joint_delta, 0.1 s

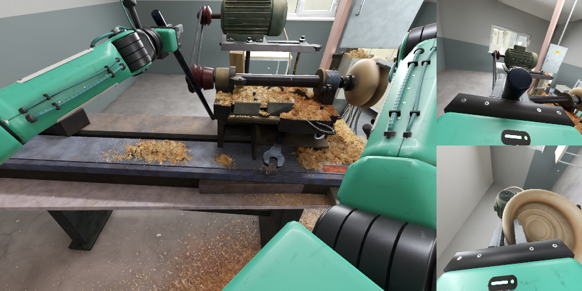R joints 151 62 96 59 125 98 -55, 299 -969 332, 97 -14 18, 10 -45 -89, 21. L joints 100 -14 -83 55 25 -13 -110, 694 -384 462, 52 -85 8, -85 -52 2, 23. Torso joints 597. Camera 115 -57 560, 59 -50 -63, -65 -76 0

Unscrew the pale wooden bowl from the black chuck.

R498503507495498501498479 L522483459466544519500477
